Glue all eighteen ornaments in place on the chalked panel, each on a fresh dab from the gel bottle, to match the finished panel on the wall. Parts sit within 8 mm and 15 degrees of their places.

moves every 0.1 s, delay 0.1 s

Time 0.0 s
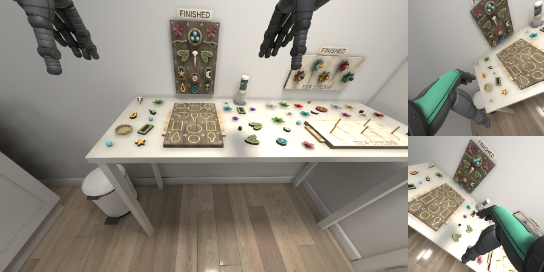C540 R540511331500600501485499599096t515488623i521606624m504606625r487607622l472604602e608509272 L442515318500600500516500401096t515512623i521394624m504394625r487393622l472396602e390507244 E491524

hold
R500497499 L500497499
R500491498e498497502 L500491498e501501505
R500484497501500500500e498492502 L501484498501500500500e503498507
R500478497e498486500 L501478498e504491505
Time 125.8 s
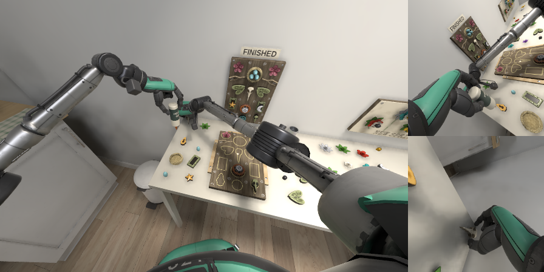C547 R479621403511582557402500520022t514521624i515572625m507544574r490540566l478539559e544566305 L472573353515598511422518440028t515475624i524432625m506432625r490457556l478458551e403558269 E488542

hold
hold
hold
hold
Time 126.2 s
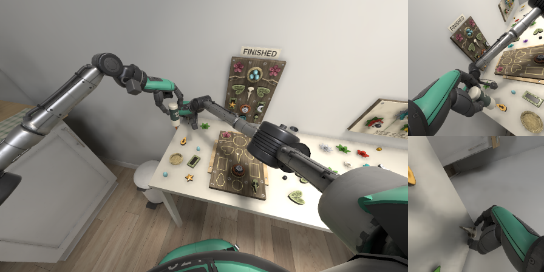C547 R479621403512582556402500520022t514521624i515572625m507544574r490540566l478539559e544566305 L472573353515598511422518440028t515475624i524432625m506432625r490457556l478458551e403558269 E488542

Rt501500500
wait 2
R500499498500499500500
R500499497t501503500i500498500
R501500498500499500500t500508500i500492500
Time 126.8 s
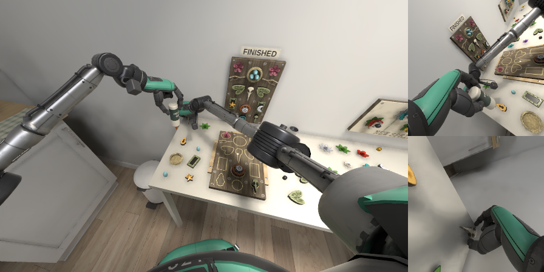C547 R479621403511582556402500519022t515521624i515572625m507544574r490540566l478539559e545566305 L472573353515598511422518440028t515475624i524432625m506432625r490457556l478458551e403558269 E488542

Rt500512500i501488500
Rt500511500i501488500
Rt500501499i500498499
Rt501502498i501497498m500500497r500500498l500500498
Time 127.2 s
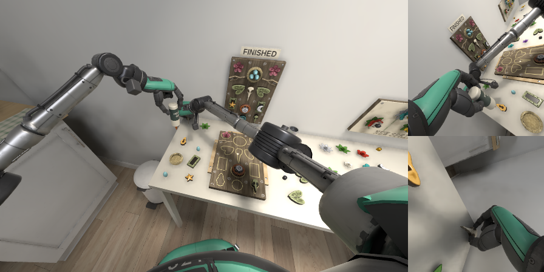C547 R479621402511582557402500518011t515528625i515565626m507544574r490540566l478539559e545566305 L472573353515598511422518440028t515475624i524432625m506432625r490457556l478458551e403558269 E488542

R500500500r500500497
Rt501507499i501494499m500500497r500500497l501500497
Rm500500497r500500497l501501498
hold
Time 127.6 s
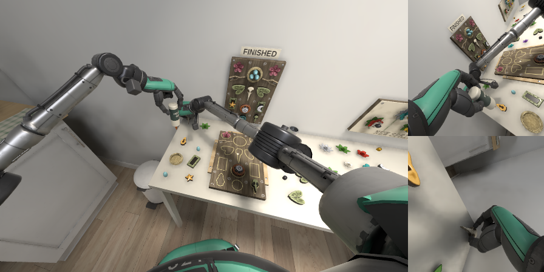C547 R479621402511582556402500518011t515528624i516565625m507544571r490540563l479539557e545566305 L472573353515598511422518440028t515475624i524432625m506432625r490457556l478458551e403558269 E488542

hold
hold
R500493500
R501486498
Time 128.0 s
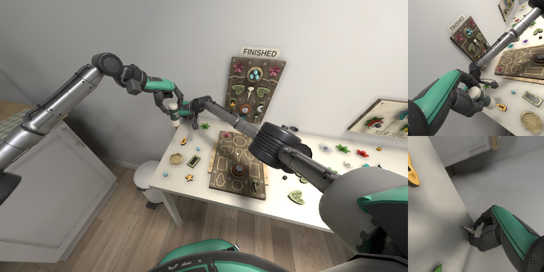C547 R479621402511582556402500518011t515528624i516565626m507544569r490540562l479540556e545566305 L472573353515598511422518440028t515475624i524432625m506432625r490457556l478458551e403558269 E488542

R508477492500501500500i500494499m500500499r500501499l500500499
R516474484500503500500
R526480473500504500500
R534490466499505500500
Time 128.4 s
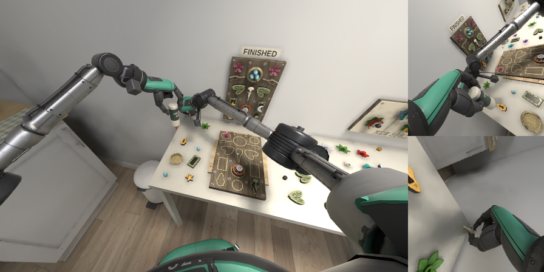C547 R484611397512582557402500521011t515529624i515565626m507544568r490541561l479540555e556567305 L472573353515598511422518440028t515475624i524432625m506432625r490457556l478458551e403558269 E488542

R537497463499506500500
R537499463499506500500
R536500463499505500500
R536500463500505500500
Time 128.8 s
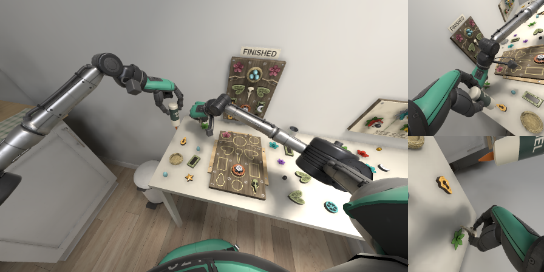C547 R500610382516582555404500529010t515528624i515565626m507544568r490541561l479540555e578572298 L472573353515598511422518440028t515475624i524432625m506432625r490457556l478458551e403558269 E488542

R537500463500506499500
R537500463499506499500
R537500463499506500500
R536500463499506500500
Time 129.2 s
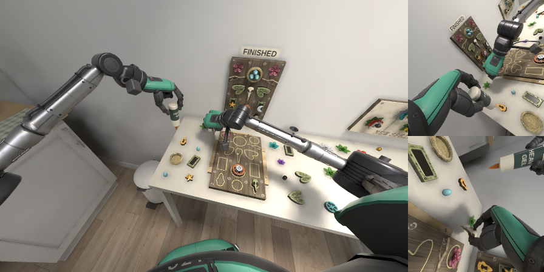C547 R516610366521582554407500537010t515528624i515565626m507544568r490541561l479540555e597572287 L472573353515598511422518440028t515475624i524432625m506432625r490457556l478458551e403558269 E488542

R536501463499506499500
R536501464499506499500
R534503465499506500500
R531505469500505500500
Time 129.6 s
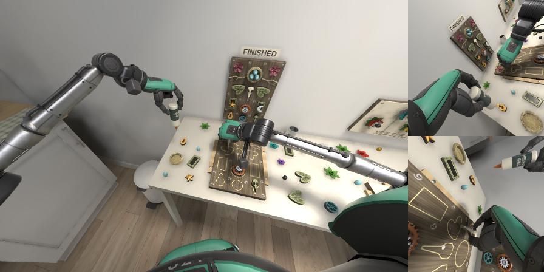C547 R532610350526582551411500545010t515528624i515565626m507544568r490541561l479540555e613564275 L472573353515598511422518440028t515475624i524432625m506432625r490457556l478458551e403558269 E488542

R523506478500504500500
R513507487
R505504494499501499500
hold
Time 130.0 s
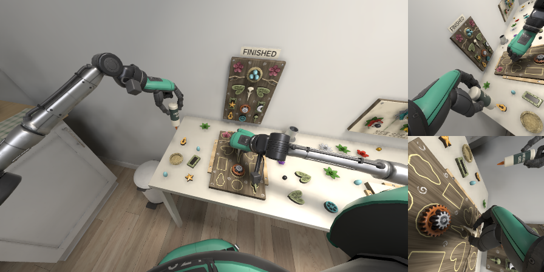C547 R540613342528582550413499549010t515528624i515565626m507544568r490541561l479540555e621554267 L472573353515598511422518440028t515475624i524432625m506432625r490457556l478458551e403558269 E488542

hold
hold
hold
R501502497500497500500t500505499
R501504494500494500500t500504500i501495499m500500501r500500501l500500501
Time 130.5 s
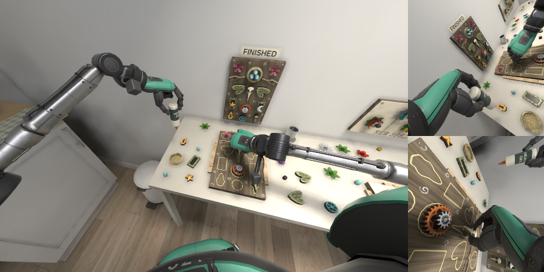C547 R541613342528582550413500549010t515528624i515565626m507544568r490541561l479540555e621554267 L472573353515598511422518440028t515475624i524432625m506432625r490457556l478458551e403558269 E488542

R501506495
R500508498t500504499i501496499m500500502
R500508500i500496499r500500501l501500501
R500505500
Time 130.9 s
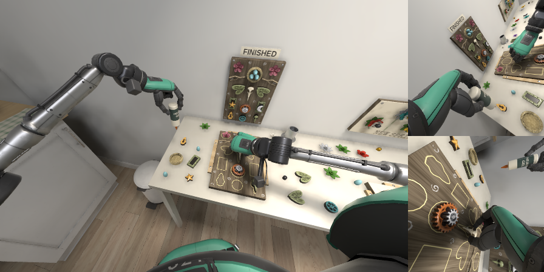C547 R541615340526582551410500544011t515528625i515564626m507544569r490541562l478540556e622552266 L472573353515598511422518440028t515475624i524432625m506432625r490457556l478458551e403558269 E488542

Rt500503499m499500501r500500501l500499501
Rr500500501
Rm500500501l500500501
R500501500i501497499
Rm500500501
Rr500500501
hold
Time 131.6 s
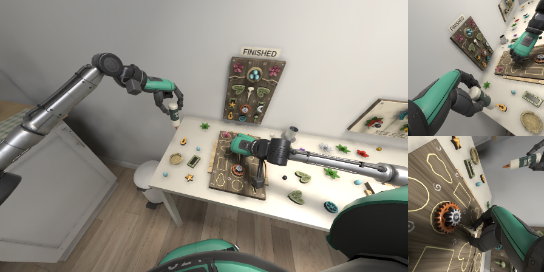C547 R541616340526582551410500544011t514527624i515565626m506544571r490541563l479540557e621553266 L472573353515598511422518440028t515475624i524432625m506432625r490457556l478458551e403558269 E488542

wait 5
R500500500
hold
hold
hold
hold
R500499500
hold
hold
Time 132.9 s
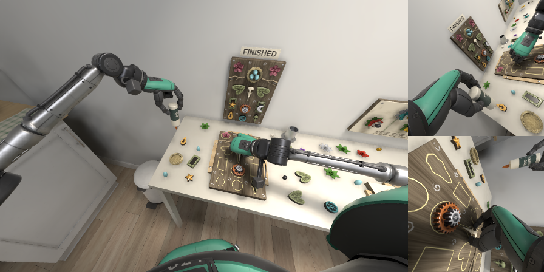C547 R541616340526582551410501544011t515528624i516565626m506544572r491541564l479540558e621553266 L472573353515598511422518440028t515475624i524432625m506432625r490457556l478458551e403558269 E488542

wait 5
R500499499
hold
R500499500
hold
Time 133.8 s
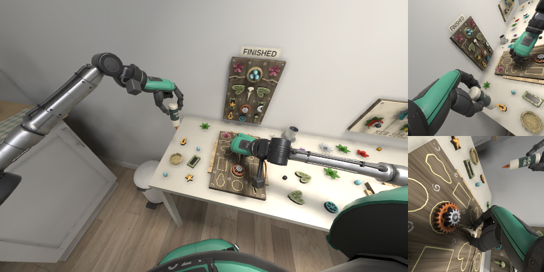C547 R541616340526582551410500544011t515528624i516564626m506544572r491541564l479540558e622553265 L472573353515598511422518440028t515475624i524432625m506432625r490457556l478458551e403558269 E488542

hold
hold
Rt501502500i500499500
Rt500499500i500500501
Ri500501500
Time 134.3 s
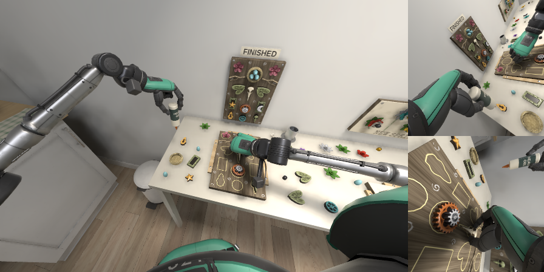C547 R541616340526582551410500544011t515528625i516565626m506544572r491541564l479540558e622553266 L472573353515598511422518440028t515475624i524432625m506432625r490457556l478458551e403558269 E488542

Rt500498500i500502500
Rt500498500i500502499
hold
Rm500500501r500500501l500500501
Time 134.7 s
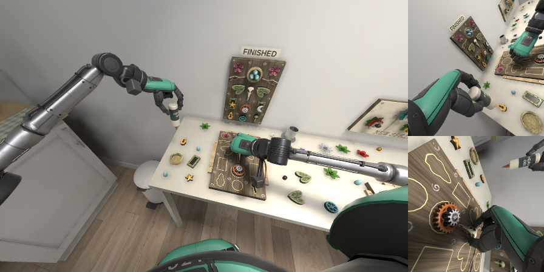C547 R541616340526582551410501544014t515526624i516567625m506544572r491541564l479540558e622553265 L472573353515598511422518440028t515475624i524432625m506432625r490457556l478458551e403558269 E488542

Rm500500502
Rt500501500i499501500r500499502l500500501
hold
Rl500499501
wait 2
R500492499
R501484498500499501500
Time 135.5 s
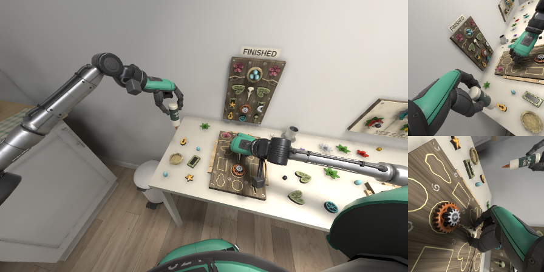C547 R541616340526582551410501544014t515526624i515568625m506544574r491540566l478539559e622553265 L472573353515598511422518440028t515475624i524432625m506432625r490457556l478458551e403558269 E488542

R502479494497497502500
R503478489495494502500
R504485488495494502500
R503494490495496502500
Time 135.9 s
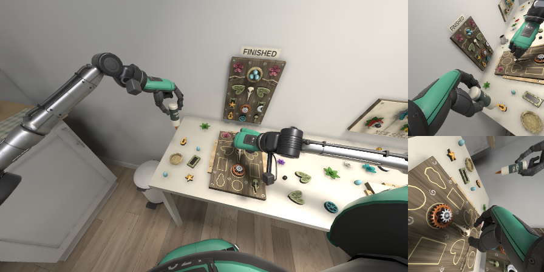C547 R542607337521585549408500539014t515526624i515568625m506544574r491540566l478539559e624544264 L472573353515598511422518440028t515475624i524432625m506432625r490457556l478458551e403558269 E488542

R501499494
R500500498
hold
hold
Rt500499500i500502500m500500501
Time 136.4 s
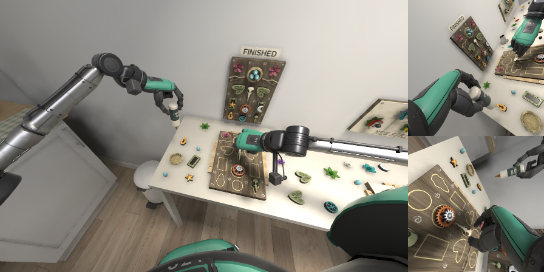C547 R542607335518587546407500537014t515526624i515568625m506544574r491540566l478539560e625539263 L472573353515598511422518440028t515475624i524432625m506432625r490457556l478458551e403558269 E488542

Rt500491501i500510502m499500511
Rt500477502i502523502m498514535
Rt500470500i506530499m499537546
Rt501472497i508525497m499558536
Rm502542515
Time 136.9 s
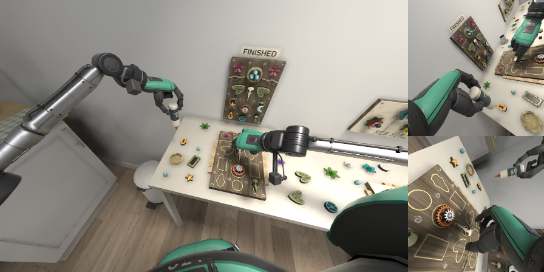C547 R542607335518587546407500537054t515505627i517591627m505557610r491540566l478539560e625539263 L472573353515598511422518440028t515475624i524432625m506432625r490457556l478458551e403558269 E488542

Rt500492498m502524502
Rt500497499m501511499
hold
R500500499500499500500t500507501i500495501m500496500
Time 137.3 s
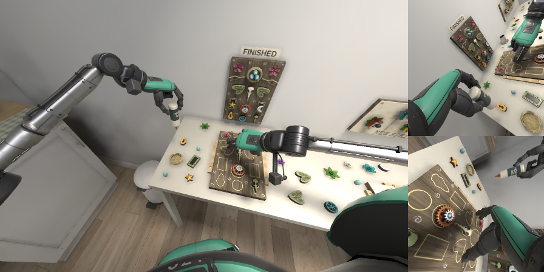C547 R542607335518587546407500537096t515488623i523605624m506603625r491540566l478539559e625539263 L472573353515598511422518440028t515475624i524432625m506432625r490457556l478458551e403558269 E488542

R501500497498498501500t500512501i500490501m500488500
R503499492496497502500t500516501i500487500m500488500
R504499485494494502500t500513500i500489500m500488500
R505499479491491503500t500513500i500489500m500488500
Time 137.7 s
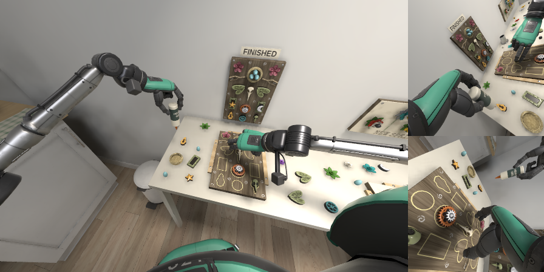C547 R543607332515589543406500533075t515503624i523592625m506593625r491540566l478539560e626534261 L472573353515598511422518440028t515475624i524432625m506432625r490457556l478458551e403558269 E488542

R507499476489490503500t500514500i500488500m500488500
R508499474488489503500t500514500i500489500m500488500e500476490
R507499474487488503500t500511500i500489500m500488500
R506499475487488503500t500498500i500499500m500498500
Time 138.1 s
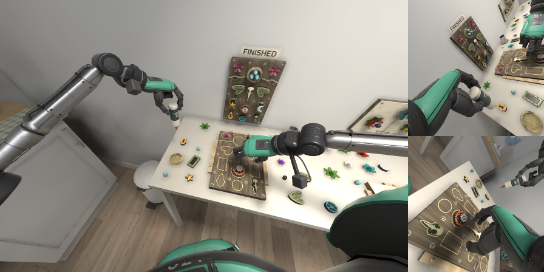C547 R545607322507595532402501520047t515517624i523580625m506580625r491540566l478539560e626525258 L472573353515598511422518440028t515475624i524432625m506432625r490457556l478458551e403558269 E488542

R506501475486489502500t500499500i500499500m501500500r499500499l501500499
R506504475486489501500t499500500i500497500m500497500r499500500l501500500
R505507478487489501500t500504500i500495500m500495500
R504508481489490501500t500505500i500495500m500495500
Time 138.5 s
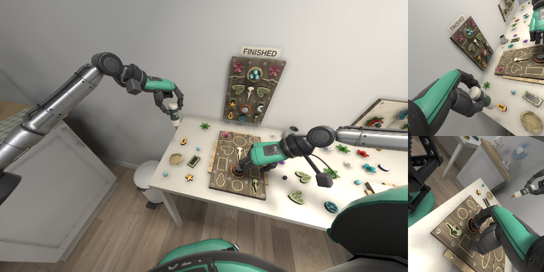C547 R548608311501599513400500503041t515519624i523575626m507575625r490540566l479539559e626522256 L472573353515598511422518440028t515475624i524432625m506432625r490457556l478458551e403558269 E488542

R503507487492492500500t500502500i500499500m500499500
R502506492495495499500t500501500i500499500m500499500r500501499l500500499
R501503496497498499500i500499500r500501500l500501500
Rt500501500m500499500r500500499
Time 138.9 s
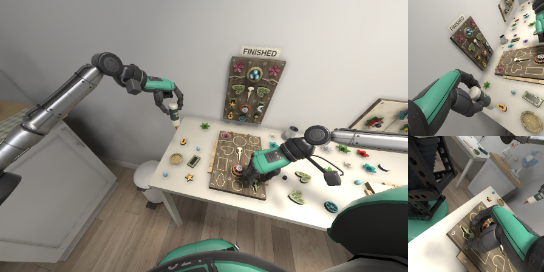C547 R549611304500600501400500491033t515523624i523571626m506571625r490540566l479539559e626525257 L472573353515598511422518440028t515475624i524432625m506432625r490457556l478458551e403558269 E488542

Rt500502500i500498500m500499500r500500501l500500501
Rr501500500l500499500
hold
hold
Rr499500500
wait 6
R500502501
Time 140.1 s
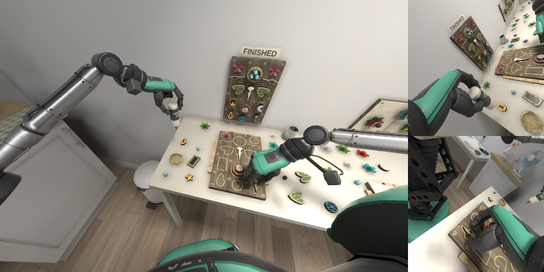C547 R549611304500600500400500490029t515525625i523569626m506569625r490540566l478539559e626526257 L472573353515598511422518440028t515475624i524432625m506432625r490457556l478458551e403558269 E488542

R501504502500501500500
R501508501
R500512500
R500510500
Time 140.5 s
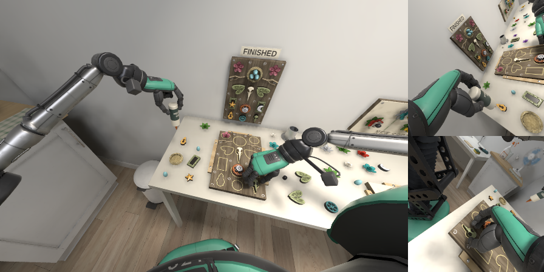C547 R549615304500600500400500491029t515525625i523569626m506569625r490540566l478539559e626528258 L472573353515598511422518440028t515475624i524432625m506432625r490457556l478458551e403558269 E488542

R500506500
hold
hold
hold
Rt500505500i500495500m500495500
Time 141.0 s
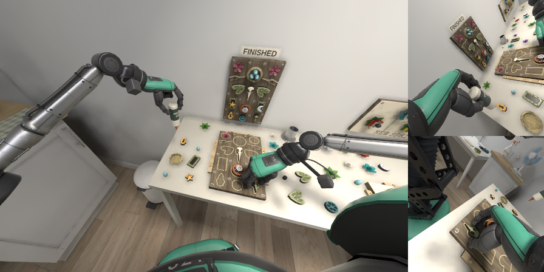C547 R549616305500600500400500491029t515525625i523569626m506569625r490540566l478539559e626529259 L472573353515598511422518440028t515475624i524432625m506432625r490457556l478458551e403558269 E488542

hold
Rt500505500i500494500m500495500
Rt500505500i500494500m500495500
Rt500500499i500499500m500495500
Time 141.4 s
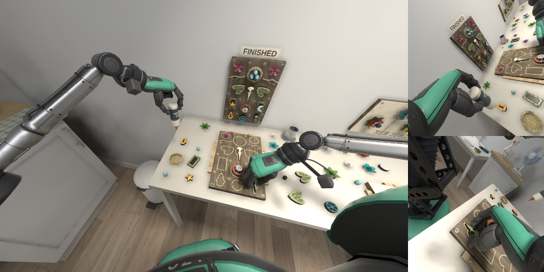C547 R549616305500600500400500491020t515529625i523564626m506564625r490540566l478539559e626529259 L472573353515598511422518440028t515475624i524432625m506432625r490457556l478458551e403558269 E488542

Rt500502499i500498499m500499499
Rt500507499i500496499m500499499r500500499l501501499
Rt500507499r500500497l501501498
Rl501500498
Ri499496499m500498499r500500497l500500498
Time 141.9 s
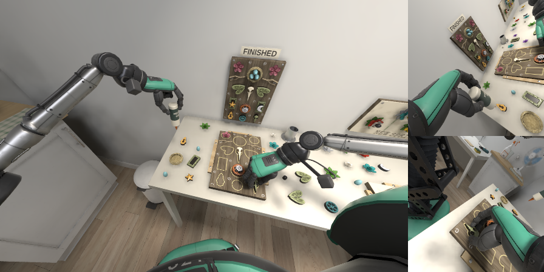C547 R549616305500600500400500491018t515529625i524563626m506563625r490540564l479539558e626529259 L472573353515598511422518440028t515475624i524432625m506432625r490457556l478458551e403558269 E488542

Rr500501498l500501498
Rt501505499r500501498
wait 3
R500499500
hold
R500499500
R500498500
hold
hold
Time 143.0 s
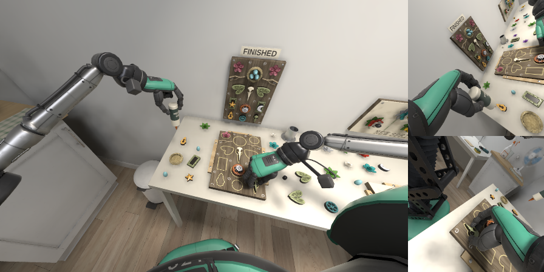C547 R549616305500600500400500491018t515529625i524563626m506563625r490541561l479540555e626529259 L472573353515598511422518440028t515475624i524432625m506432625r490457556l478458551e403558269 E488542

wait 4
Rt500503499i500498499m500499499
Rt500499500i500499500m500500501
Ri500501500m500501500
Rt500498500i500502500m500502500
Rt500498500i500503500m500503500
Rt500497500i500503500m500503500
Ri500504500m500503500r500500502l500500501
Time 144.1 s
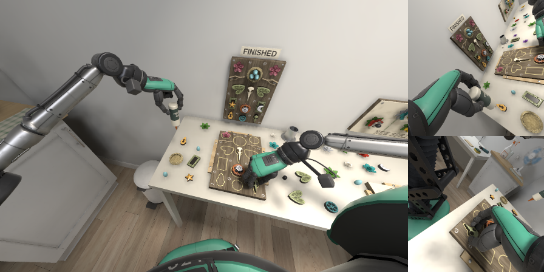C547 R549616305500600500400500491022t515527625i524565626m506565625r490541561l479540555e626529259 L472573353515598511422518440028t515475624i524432625m506432625r490457556l478458551e403558269 E488542

Rl500499502
Ri499501500r500499503l500499503
Ri499500499r500500502
Ri500499499r500500502
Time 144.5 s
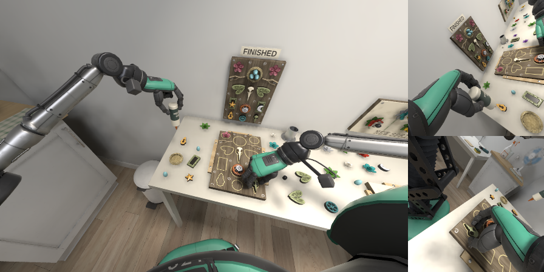C547 R549616305500600500400500491028t515525625i523568626m506568625r490540564l478539558e626529259 L472573353515598511422518440028t515475624i524432625m506432625r490457556l478458551e403558269 E488542

Rl501500501
hold
Rr500500501
hold
R500496499 L503499498
R500489500 L508499495
R507483505500501500500t500495500i500505500m500505500 L518500489
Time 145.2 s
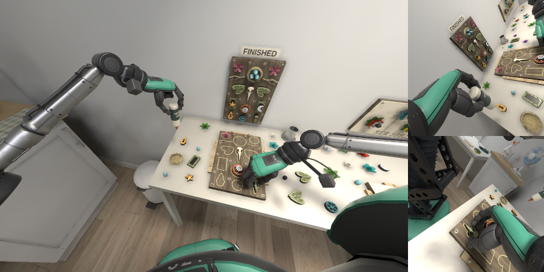C547 R549615304500600500400500491027t515525625i524568625m506568625r490541566l479539559e626528258 L473573353515598511422518440028t515475624i524432625m506432625r490457556l478458551e403558269 E488542

R518480514500503500500t500493500i500507500m500508500 L530500482
R528483523500506500500i500506500 L539500477
R536491529500507501500m500503500 L543499475
R541497533500507501500 L544501474
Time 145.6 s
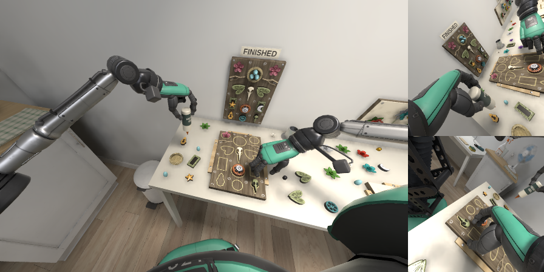C547 R558607312500600500400500498041t515519625i524575625m507575625r490541566l479539559e626523256 L487573345515598511422518440028t515475624i524432625m506432625r490457556l478458551e405560270 E488542

R542499534500508500500 L544505475
R541500534500508499500 L543511475
R540500533500508499500 L541517476
R540502533500508500500 L537524478
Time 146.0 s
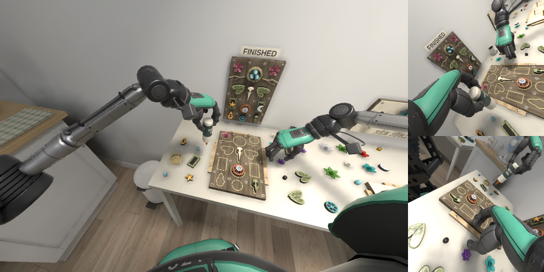C547 R577607327500600500400500509041t515518625i524575625m507575625r490541566l479539559e626525256 L506577334514598511422518440028t515475624i524432625m506432625r490457556l478458551e411562273 E488542

R541505533501508499500 L532530481
R538510531501508499500 L525529485
R535515528500507499500 L516523490
R527516523500506499500 L509516494
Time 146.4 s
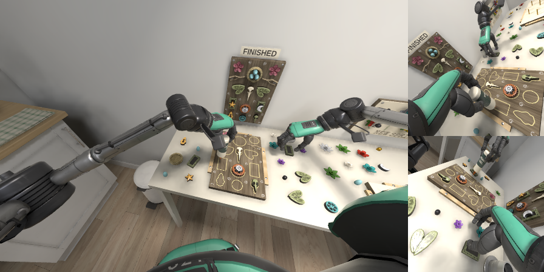C547 R594610341499600500402499521041t515518625i524575625m507575625r490541566l479539559e626533260 L519589327514598511422518440028t515475624i524432625m506432625r490457556l478458551e418569273 E488542

R517514515501504499500 L503512498e500502498
R509508507501502499500 L500507499
R503503502
L499498497
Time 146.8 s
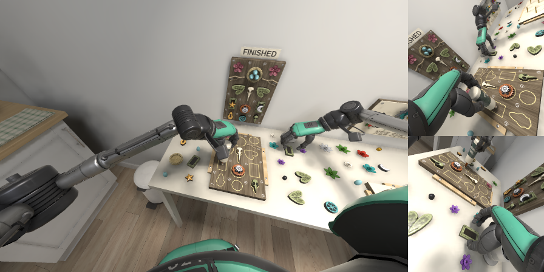C547 R601615346500600500404500526041t515518625i524575625m507575625r490541566l479539559e624541265 L521594326515598511422518440028t515475624i524432625m506432625r490457556l478458551e419571273 E488542

R500499500500500500500 L499492494
L498490483
L496493467
L495498459
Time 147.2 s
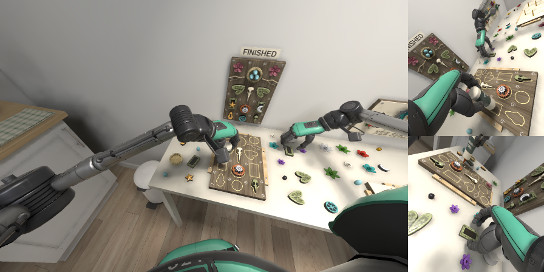C547 R601615346500600500404500526041t515518625i524575625m507575625r490541566l479539559e624541265 L520591320515598511422518440028t515475624i524432625m506432625r490457556l478458551e418571272 E488542

L495502464
L496505475
L498507488
L500507497
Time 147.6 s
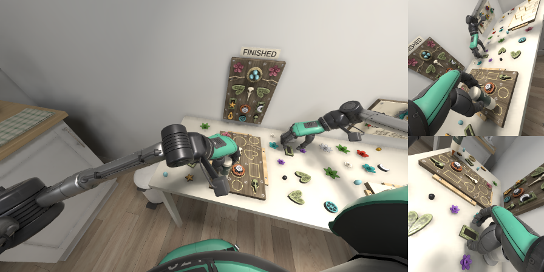C547 R601615346500600500404500526041t515518625i524575625m507575625r490541566l479539559e624541265 L518593307515598512422519440028t515475624i524432625m506432625r490457556l478458551e413574267 E488542

L501503499499501500500
L500497500
L500491500
L500487500
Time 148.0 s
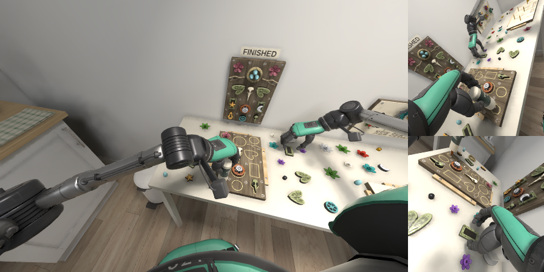C547 R601615346500600500404500526041t515518625i524575625m507575625r490541566l479539559e624541265 L518593307515598511422518440028t515475624i524432625m506432625r490457556l478458551e413574267 E488542

R500500500 L500485500
L500489500
L500495500
hold
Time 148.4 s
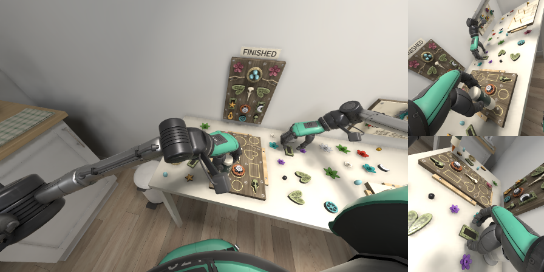C547 R601616346500600500404500526041t515518625i524575625m507575625r490541566l479539559e624541265 L519588307515598511422518440028t515475624i524432625m506432625r490457556l478458551e414573268 E488542

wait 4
Lt501491498m500504499
hold
hold
R499501500500499500500
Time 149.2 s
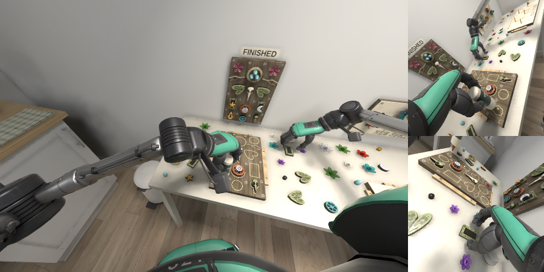C547 R601615346500600500404500526041t515518625i524575625m507575625r490541566l479539559e624541265 L519588307515598511422518440028t515475624i524432625m506432625r490457556l478458551e414572269 E488542

R499502500500498500500
R499504501500498500500
R499505500
R499505500500499500500
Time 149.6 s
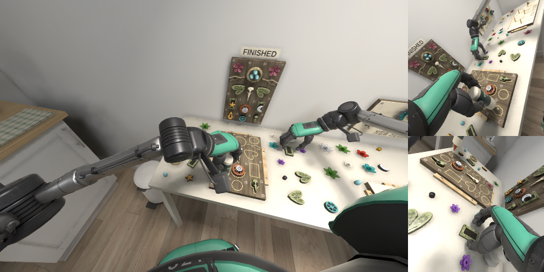C547 R600617347500600500403500524041t515518625i524575625m507575625r490541566l479539559e623543266 L519588307515598511422518440028t515475624i524432625m506432625r490457556l478458551e414572269 E488542

R500505500
R500505500
R500506499
R500506499
